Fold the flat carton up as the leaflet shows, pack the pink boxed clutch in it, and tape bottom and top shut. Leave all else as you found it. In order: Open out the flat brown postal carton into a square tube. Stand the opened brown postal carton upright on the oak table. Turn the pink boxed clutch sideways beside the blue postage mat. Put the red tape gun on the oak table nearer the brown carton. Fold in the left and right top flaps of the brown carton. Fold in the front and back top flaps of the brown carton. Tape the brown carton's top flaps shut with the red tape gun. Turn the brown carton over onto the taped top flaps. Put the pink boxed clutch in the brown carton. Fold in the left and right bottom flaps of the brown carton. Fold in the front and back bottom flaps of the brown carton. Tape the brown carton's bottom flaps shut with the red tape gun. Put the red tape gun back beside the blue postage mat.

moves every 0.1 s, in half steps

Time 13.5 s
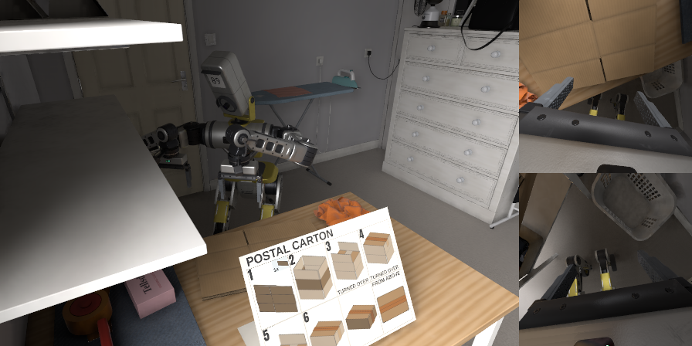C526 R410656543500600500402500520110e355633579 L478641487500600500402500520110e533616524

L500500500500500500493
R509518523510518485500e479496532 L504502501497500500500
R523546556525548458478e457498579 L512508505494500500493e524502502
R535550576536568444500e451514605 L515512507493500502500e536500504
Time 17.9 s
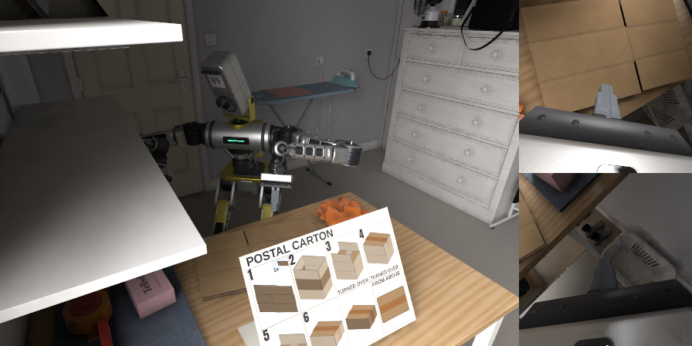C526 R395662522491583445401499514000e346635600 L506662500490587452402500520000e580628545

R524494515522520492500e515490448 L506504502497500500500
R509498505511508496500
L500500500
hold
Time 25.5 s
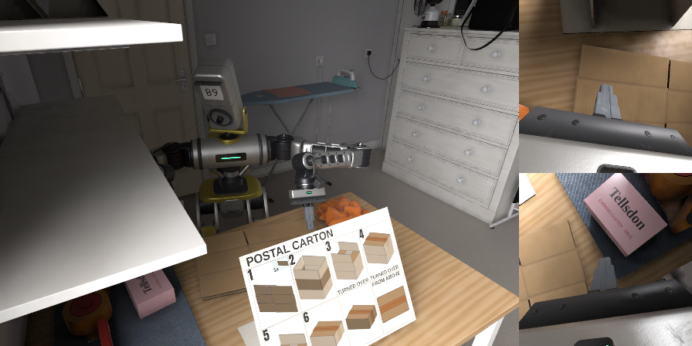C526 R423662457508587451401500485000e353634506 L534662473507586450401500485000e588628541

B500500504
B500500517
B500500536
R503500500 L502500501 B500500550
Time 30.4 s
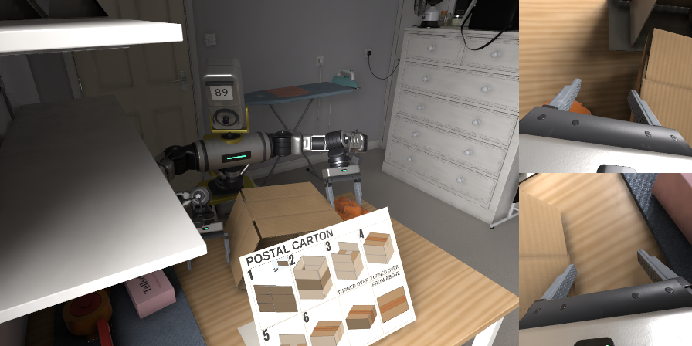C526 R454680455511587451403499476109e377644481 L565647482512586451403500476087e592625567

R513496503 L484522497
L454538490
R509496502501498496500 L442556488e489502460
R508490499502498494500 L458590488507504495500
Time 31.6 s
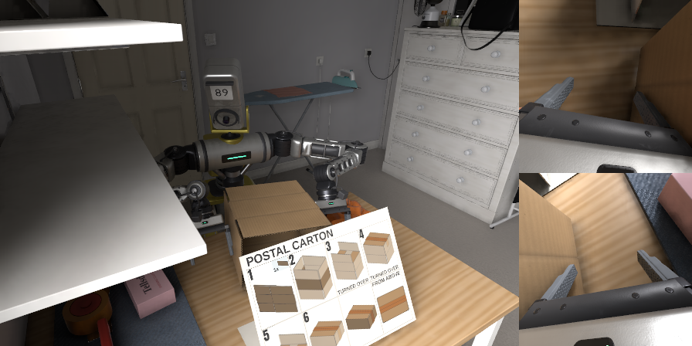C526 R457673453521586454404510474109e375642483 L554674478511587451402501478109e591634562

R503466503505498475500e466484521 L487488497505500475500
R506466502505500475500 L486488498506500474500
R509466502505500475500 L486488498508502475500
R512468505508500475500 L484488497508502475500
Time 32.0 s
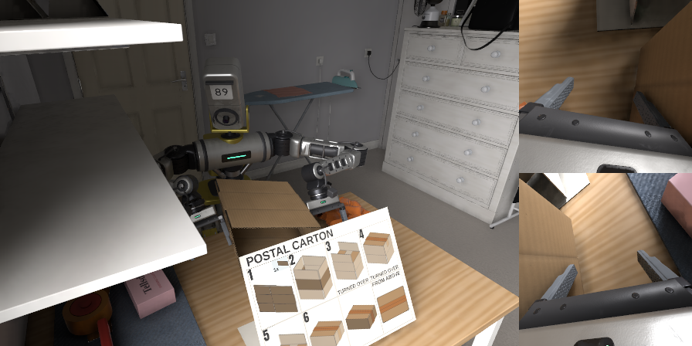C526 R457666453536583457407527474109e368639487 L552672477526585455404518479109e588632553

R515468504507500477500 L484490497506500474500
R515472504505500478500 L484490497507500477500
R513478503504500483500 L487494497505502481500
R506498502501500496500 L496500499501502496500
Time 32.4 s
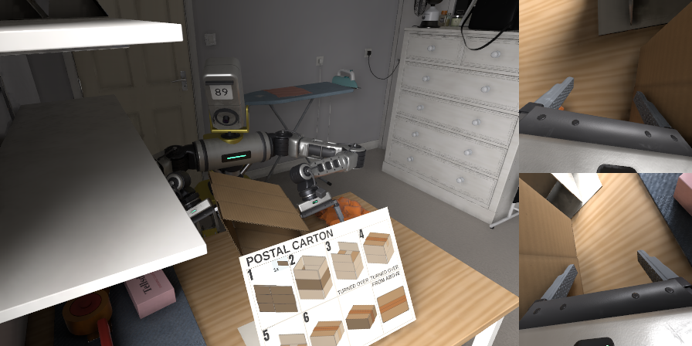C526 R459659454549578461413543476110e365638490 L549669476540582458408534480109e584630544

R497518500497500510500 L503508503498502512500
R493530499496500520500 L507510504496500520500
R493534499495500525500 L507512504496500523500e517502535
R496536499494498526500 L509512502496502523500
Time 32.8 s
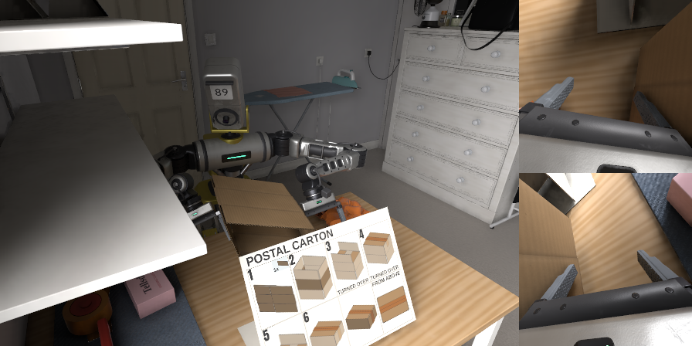C526 R457664454540581458409532475109e367639488 L551671477530585456405522479109e587631551

R497536500494498526500 L509512502495502522500
R502534501494500526500 L506514502493500523500
R503536503495500525500 L506514502495500525500
R506534502496500523500 L506512502495502522500
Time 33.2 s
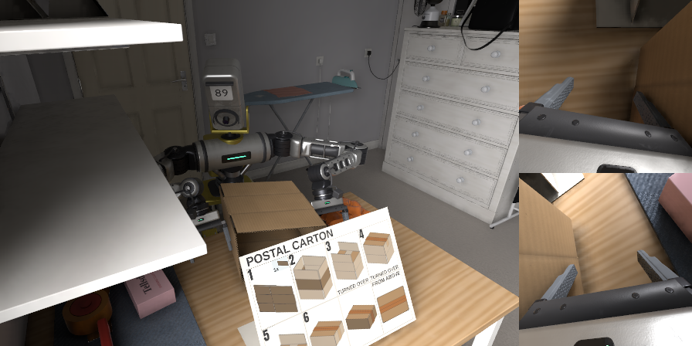C526 R456671453525585454405514474109e373641484 L553674477514587452402504478109e590633560

R507530504496500520500 L504510501496500517500
R506518502497500513500 L500504500498500512500
hold
L496498499
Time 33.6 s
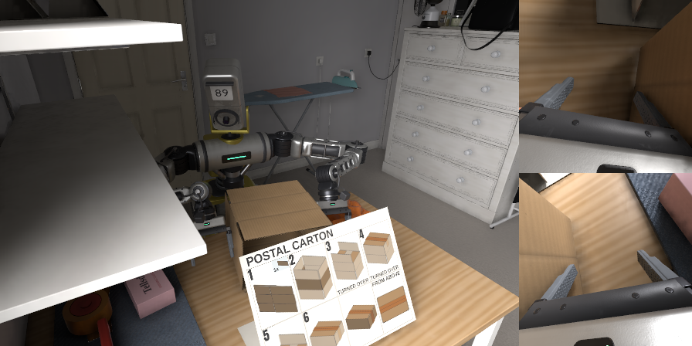C526 R457675454517586453404504474109e377643481 L554676478507586450403495478109e591634564

hold
L497498500
R497500500 L503498503
R491500498498500499500 L509498502498500499500
R492496491485500496500e483496511 L511492496485500496500
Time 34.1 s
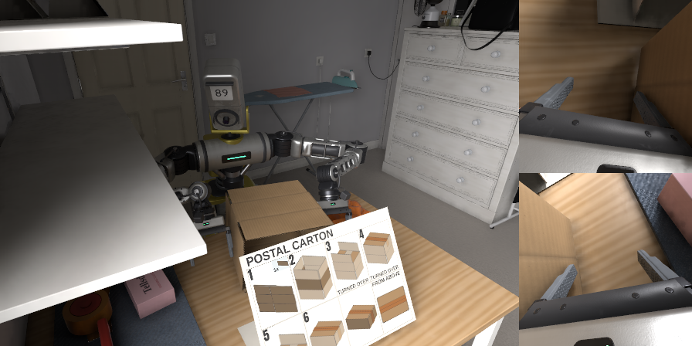C526 R456675453517586452404504474110e376643482 L555676478507586450402495478110e592634565

R499490483471498494500e483496511 L509488489471500491500
R504486483465498492500 L507486488464498490500
R504486483464500490500 L503484487464498490500
R504486483464500490500 L503482487464498490500
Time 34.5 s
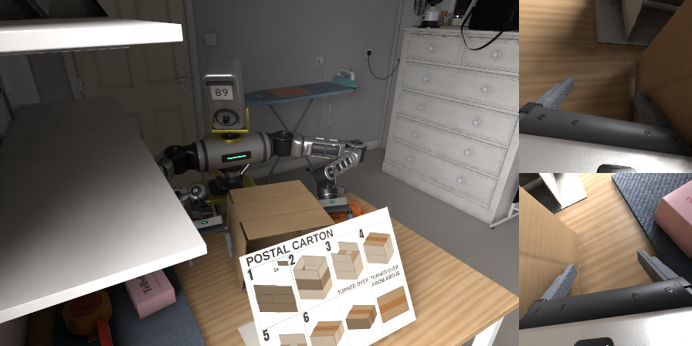C526 R457673450522571434404504472110e373643484 L557673475513571431402497479110e593636571

R504486483464498490500 L505484488465498492500
R506484484464498490500 L503484490465500492500
R504484485464498490500 L503484490464500490500
R504482485462498492500 L503484490462498492500
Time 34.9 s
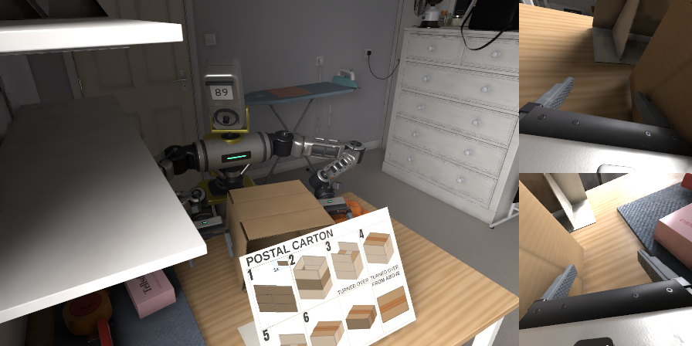C526 R458669446528549418405503470110e370647487 L557669473517550415402498479110e593639576

R506484487467500493500 L501484490465498492500
R509490495478500495500 L494488492478500495500
R514494502 L487492494
R512492502 L490490497498500499500
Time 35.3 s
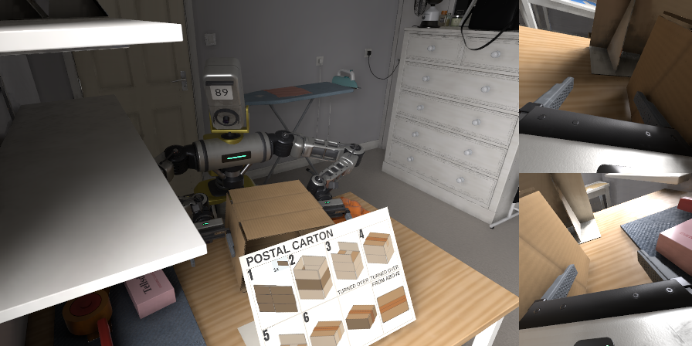C526 R459667445529534411405502469110e371650487 L557667471520534408402498478109e592642577

R509484502503500500500 L491484498503500500500
R504478508516498503500e507474488 L493480505515502504500
R504476517530498507500 L493478512528502508500
R505474522538500508500 L493476520536502510500
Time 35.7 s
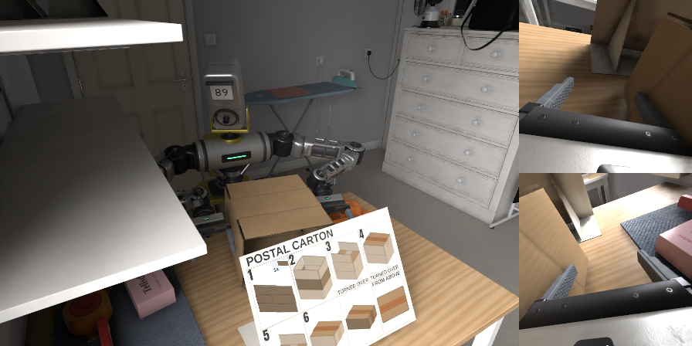C526 R459663446528544415405502470109e373646485 L556663473519544412403497477109e593639576

R505476528538500508500 L494476526539502509500
R507478535538498508500 L494476532538502511500
R508480540539498509500 L496480536538502511500e501466490
R510482545539498509500 L498484540538502511500
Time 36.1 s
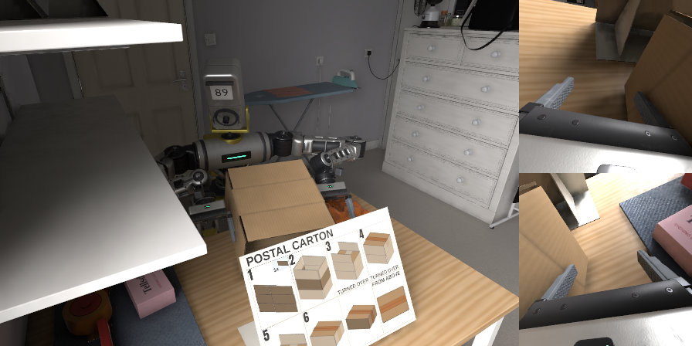C526 R460659453524568430405503470109e378640480 L557659479515568428403496477109e593632574

R510484547539498509500 L497486544538502511500
R508486549538500508500e532468480 L495488546539502509500
R509488552538500508500e527456483 L497490547539502509500
R509492552539498509500e522448487 L497492547538502511500
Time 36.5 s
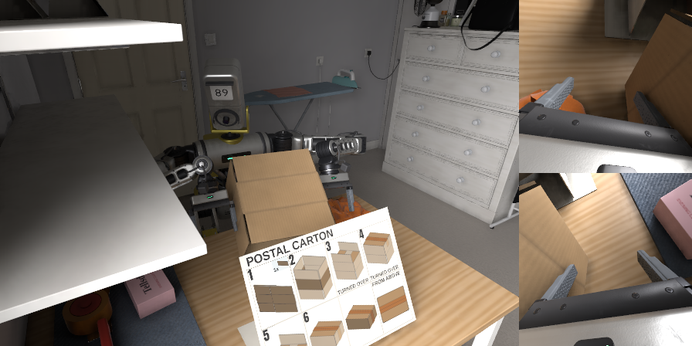C526 R460656462518585451404504472109e384633477 L557656489509586449403496475109e593628573

R512494552539498509500e519446490 L498496548538502511500e498492490
R510498550539500509500e519456493 L497498547538502511500e499490489
R510502547538500508500e519468493 L498502546538502511500e494488485
R511504543538500508500e518474494 L499504541538502511500
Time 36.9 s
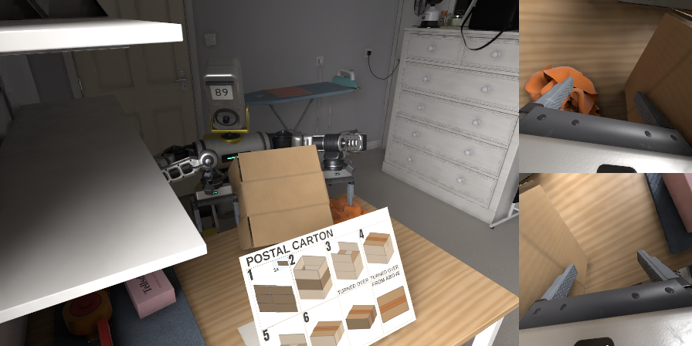C526 R461656472511597476404504472109e387624475 L558656499502597474404495474109e593626571

R512506542539500509500e522484492 L500508537538502511500
R512508536540500508500 L500510531538502511500
R511510530539500507500e522502492 L499512526538502511500
R509514523538500508500e518496494 L498514521539502512500
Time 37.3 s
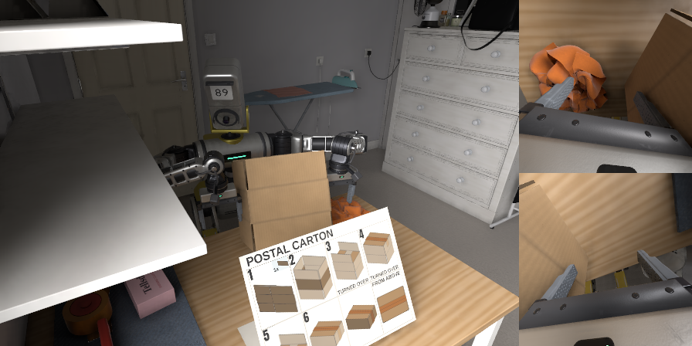C526 R463659479504600504404505474109e391623474 L559658506495600501404495473109e592626567

R511516517538500508500e521502494 L497518516539502512500e491488464
R509518511539500509500 L496522507538502511500e488480461
R508520506536500507500 L496522502535502508500e487480460
R507518504523500504500 L497520500522502505500e491486474
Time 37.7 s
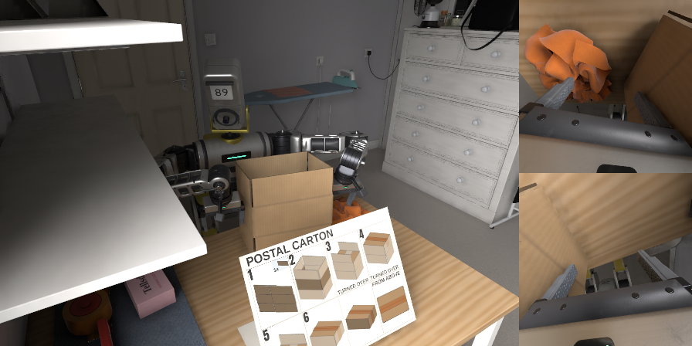C526 R464663481496595531403504476109e395625472 L560663508487595528404495471109e590623560

R505514504 L497516500e496490492
R494506500 L506508505502502501500e500488506
R484504497 L516504506e503488513
R484500497 L515500504e500490506
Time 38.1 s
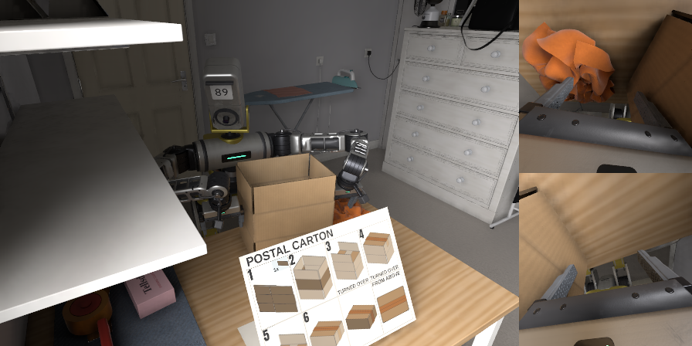C526 R462665481496594534403505476110e394627473 L562665508486594532404495471110e590621560

L506498502
hold
hold
R467502465476502503500e470478511 L507488504488500495473
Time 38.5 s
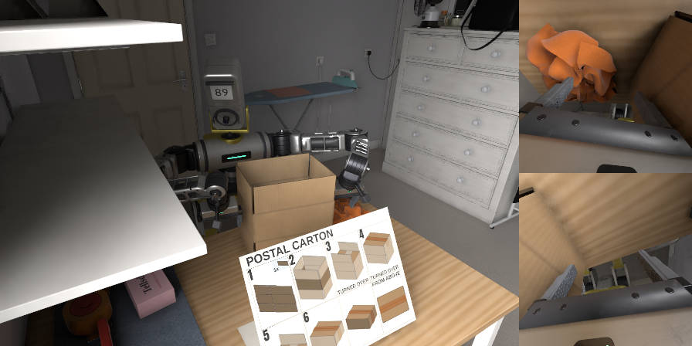C526 R461665480496595532403504476110e393627473 L563665509486594531404495472110e590620560

R431504429450504507500e440458525 L515476507479502490460
R417500415438500508500 L517470511475502489460
R422500413437492507500 L516472509475500489460
R424498410440482507500 L516474509475500489465
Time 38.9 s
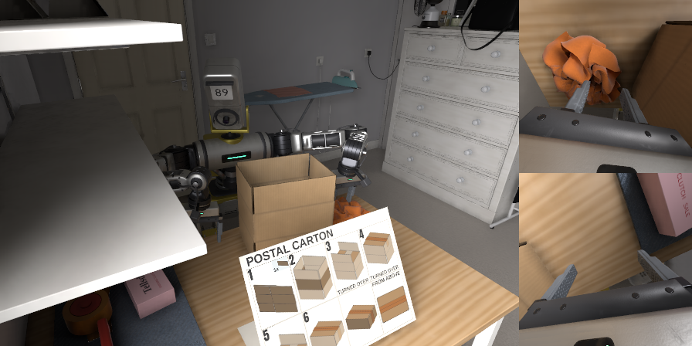C526 R444665462491599487404488475110e380621479 L567659511494599513404498473040e592619570

R427492410441476505500 L514474509475500489460
R428490411449470502500 L513474506475500492477
R430492415460466495500 L513474506475500492493
R434498421476466488500 L512474505475500492500
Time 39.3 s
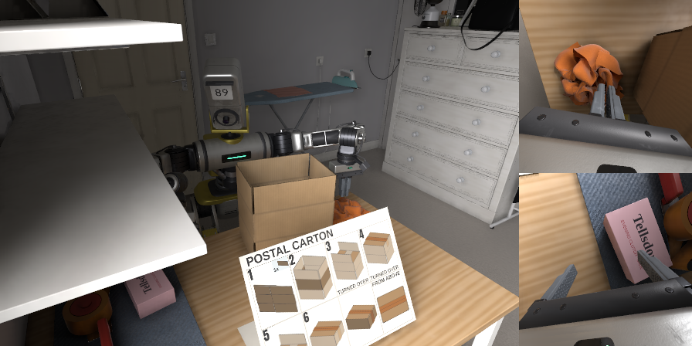C526 R429663443500589454411479459110e363624490 L569653512501600494404499473006e593620579

R436506427493468484500 L512474505475500492494
R438514437510474479500 L512476505475500492500
R446518449519478477500 L509480505480498493500
R465514468515486482500 L506484502485498496500
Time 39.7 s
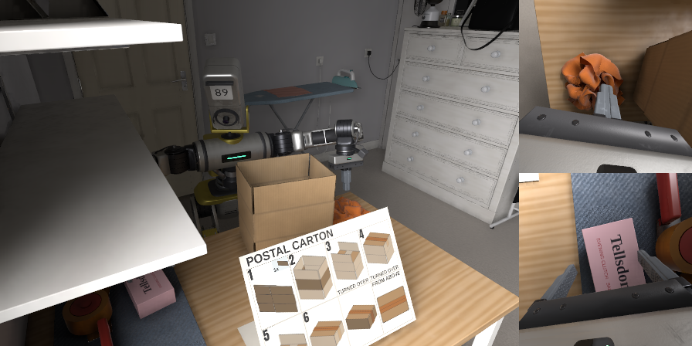C526 R416666430522590463418496443110e354627500 L572648513507597477404500472000e593621587

R481508482509492489500 L503492503493500499500
R492502494
L500500500
R500500500
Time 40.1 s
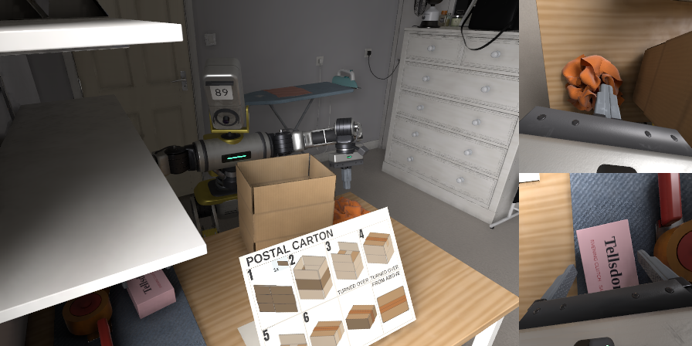C526 R415667429525591466420500441110e354628501 L572647513507597475404500473000e593622589

hold
R500502500
R497508500508502506500
R495518503517506511500e518492479
R496534505518504513500e521490476
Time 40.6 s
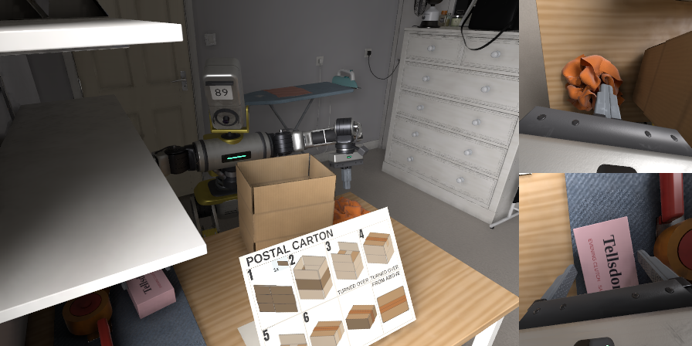C526 R414669429521593471418500442110e356627498 L572647513507597475404500473000e593622589

R496548505518502513500e518502476
R496548502e513508485 L500500500498500499500
R499540502 L500500500
R500524500500500500500
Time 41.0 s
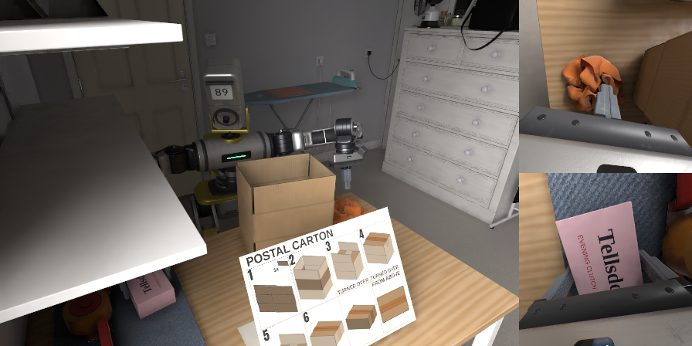C526 R414678429515596478418500443110e358628496 L572647514507597475404500473000e593621589

R500510500500500500475
R500502500
hold
hold
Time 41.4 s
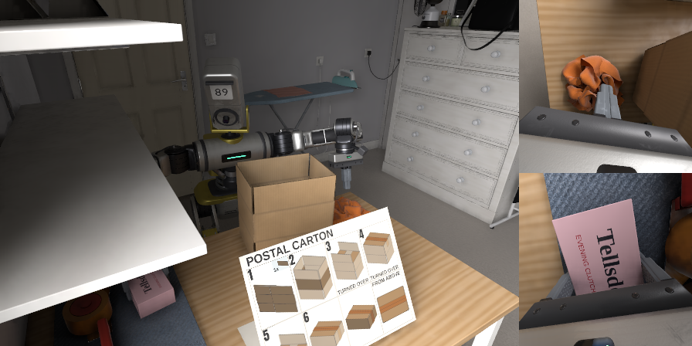C526 R414680429515596478418500443097e358628496 L572647513507597475404500473000e593621589

R500498500
R500486500
R500472500
R500460500
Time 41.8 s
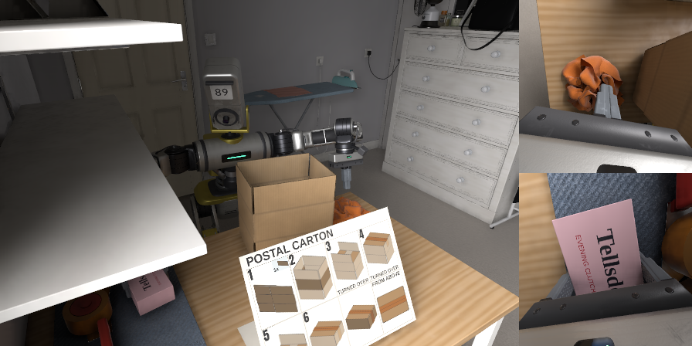C526 R414676429515597478418500443098e358628495 L572647513507597475404500473000e593621589

R500460503500504500500
R501472517500528500500
R501488533500554503500
R499496538499566502500
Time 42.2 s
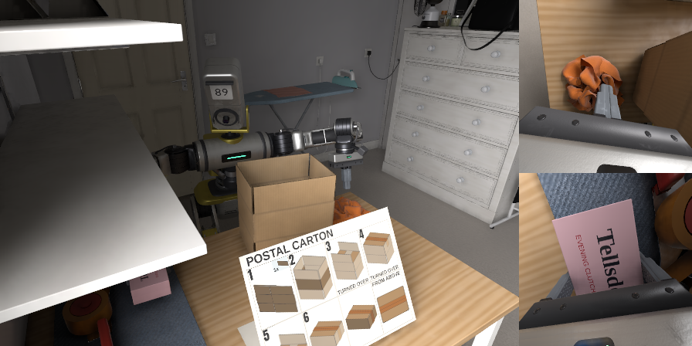C526 R414672434508597475406499467097e357627496 L572647513507597475404500473000e593621589

R498498537500568500500
R497498534501568498500
R497500531501568498500
R496500530501568498500
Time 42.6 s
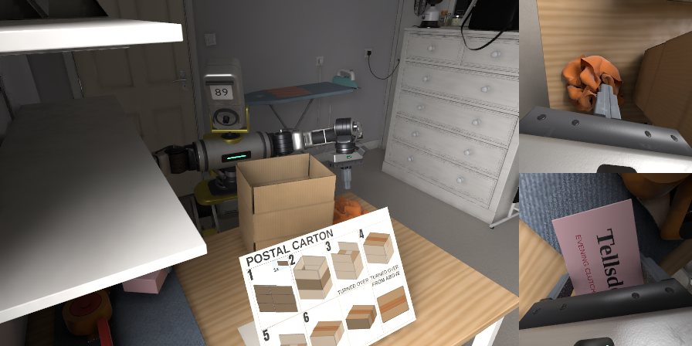C526 R413672441495597475402500517097e357627497 L572647513507597475404500473000e593621589

R494500532501568498500e503494497
R494502532500566500500e504494495
R496502530500566500500e506496492
R495502527500562500500e508500491
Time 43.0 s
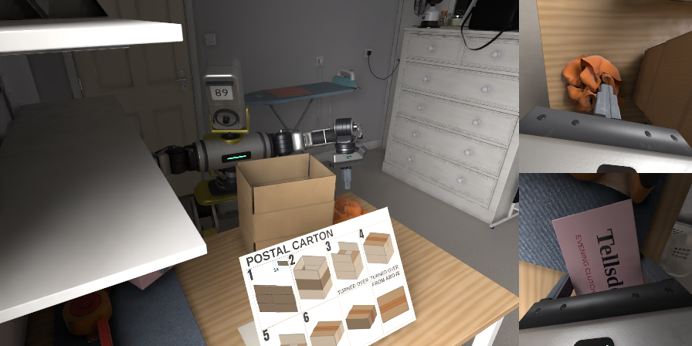C526 R412672448484597480422501562097e358626496 L572647513507597475404500473000e593622589

R496502523500554500500e506498492
R496502517502538501500
R498500509502522501500
hold
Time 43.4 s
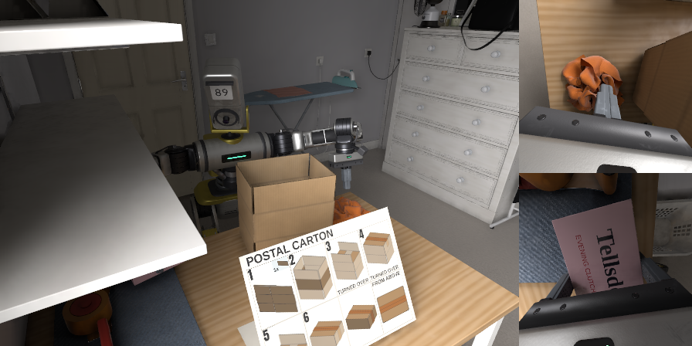C526 R411673451479597485439500580097e359626494 L572647513507597475404500473000e593622589

hold
hold
R500516503
R500534503
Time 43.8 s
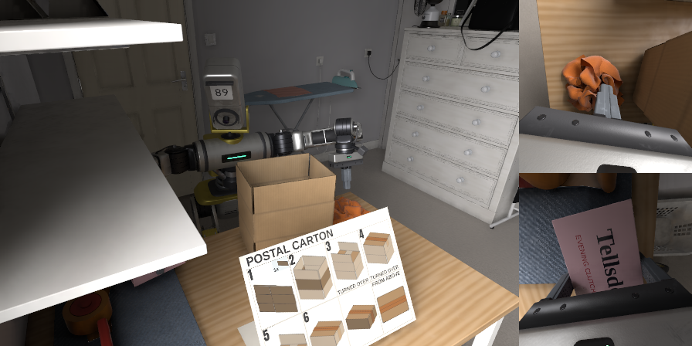C526 R411675451480597485439500579097e359626494 L572647513507597475404500473000e593622589

R500536500
R498526499498500499514
R500512500
hold
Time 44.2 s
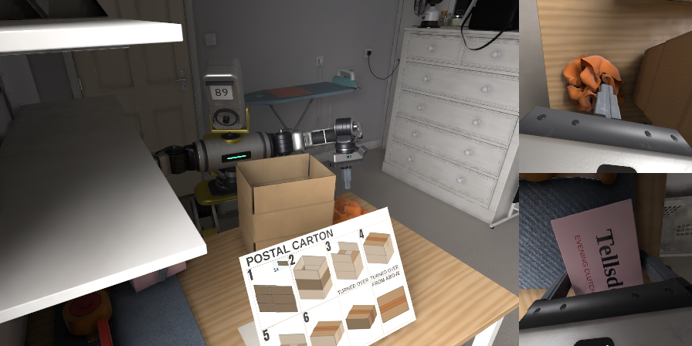C526 R411680451480597484439501579110e359628495 L572647513507597475404500473000e593622589

hold
R500496500
R500478500
R500458500499500502500
R498444499495500509500
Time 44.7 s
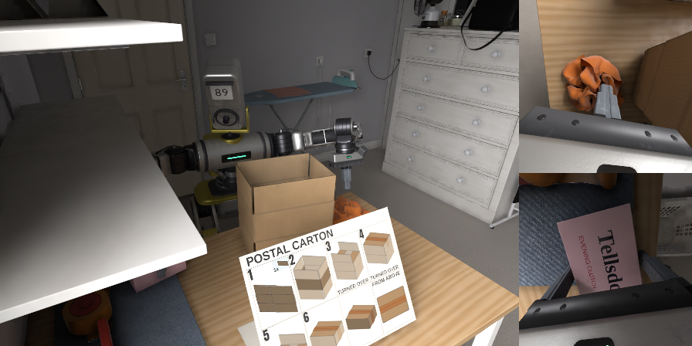C526 R411675451480597484439501579110e359627494 L572647513507597475404500473000e593622589

R502440494490502515494
R533446473481512513500e541474461
R565454450475522505493
R578460435470528501500
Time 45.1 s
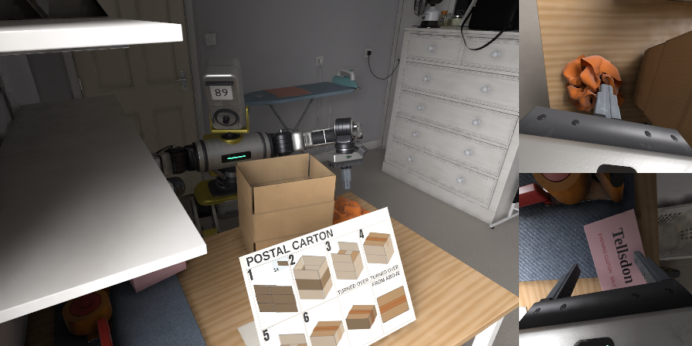C526 R418664445471592474446507584097e368622487 L572647514507597475404500473000e593622589

R575466430466530497490e579470449
R557478417461536491500e564472465
R530492405457540482490e542490478
R496512402461542472500
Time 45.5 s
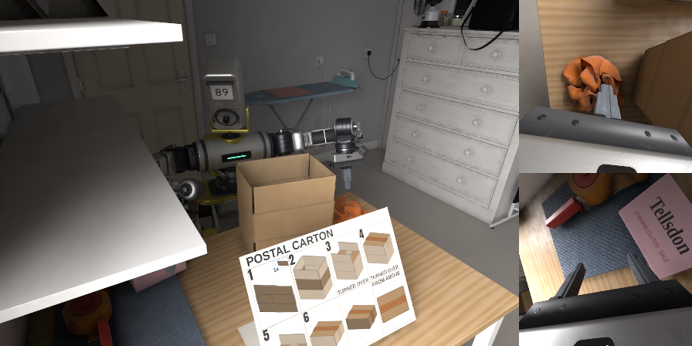C526 R430659428467585458471533590077e381618478 L572647513507597475404500473000e593621589

R465526405464544465491
R448528412471544457500
R445524420479542451492
R447516429486542449500
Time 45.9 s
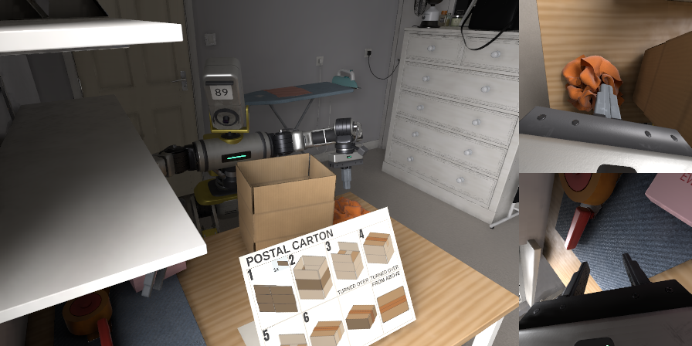C526 R422664409478584450514553583060e377624480 L572647513507597475404500473000e593622589

R451510438491540445496
R453504447497540445500
R452502454502540444500e485508508
R453500460505540444500e489504507
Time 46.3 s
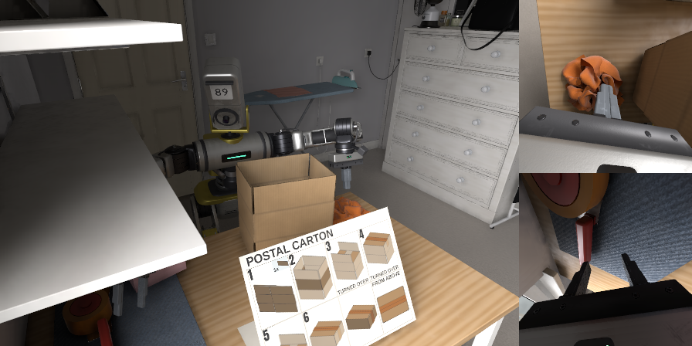C526 R412665397498588453558540571056e373627482 L572647513507597475404500473000e593621589

R452500467509538445500e493506505
R452500476511536449500e496508502
R457498480512530458500
R469500487509520471500
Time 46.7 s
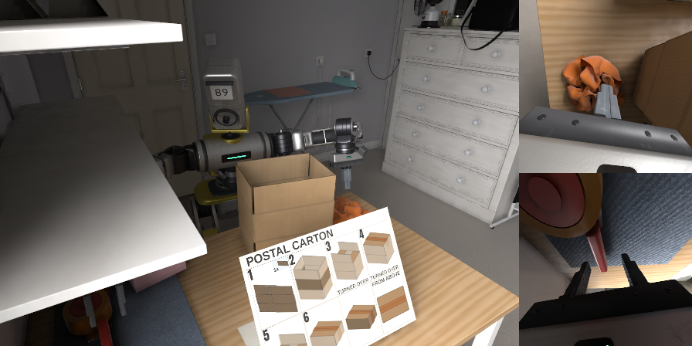C526 R402665391519589458584507554056e373628482 L572647513507597475404500473000e593622589

R485502493506512484500
R494500498
hold
hold
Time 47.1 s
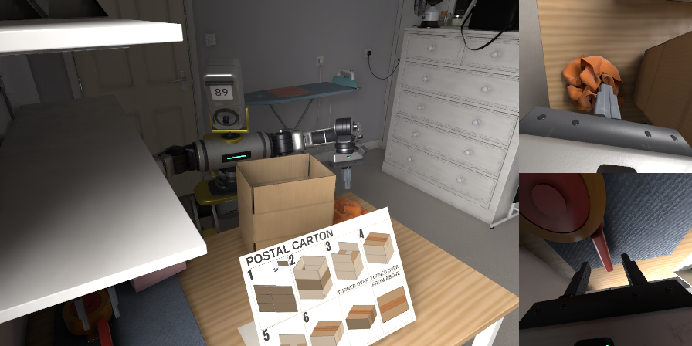C526 R400665390523588459587500550056e373628482 L572647513507597475404500473000e593622589

R493516499507504504500
R489534501516506509500
R493548502521504512500
R495554503519502511500
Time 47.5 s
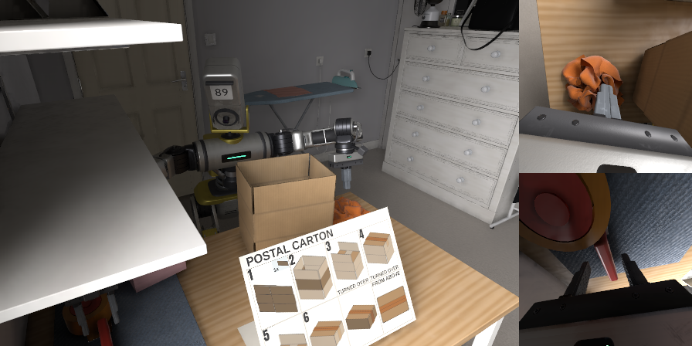C526 R398671390518593468588500547056e379629479 L572647513507597475404500473000e593622589

R497550503512500507500
R499538502
R500522500
R500510500500500500460
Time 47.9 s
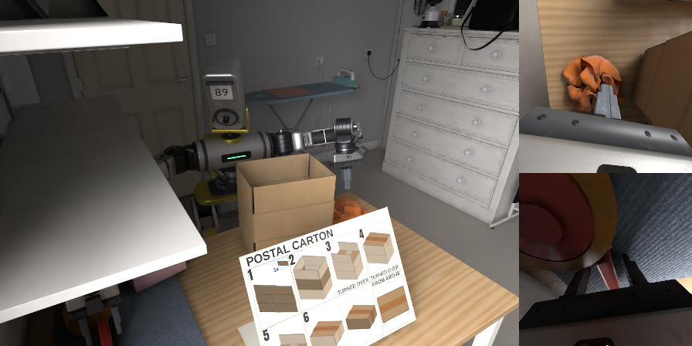C526 R398679390514595473588500547056e382631477 L572647513507597475404500473000e593622589

R500504500500500500460
R500500500500500500460
R500500500500500500477
R500498500
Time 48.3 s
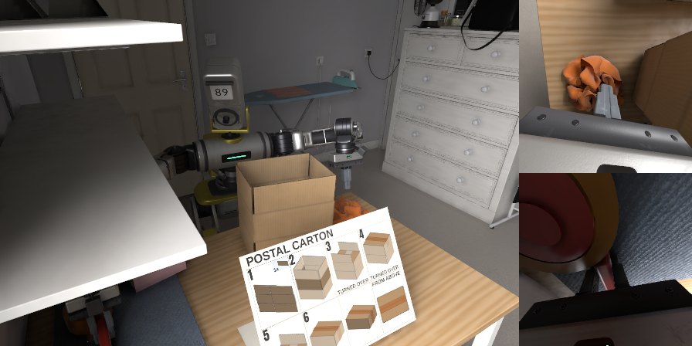C526 R398680390515595473588500547022e383631477 L572647513507597475404500473000e593622589

R500486500
R500472500
R500458500
R505456504500496503500
